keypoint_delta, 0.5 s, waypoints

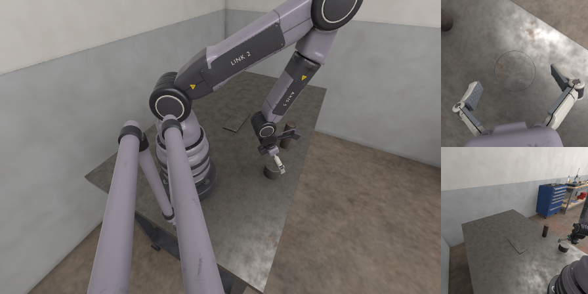R 195 497 435, 38 92 12, 29 0 -96, 92. Camera 570, 0 70 71, 100 0 0

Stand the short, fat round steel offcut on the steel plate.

R503546503
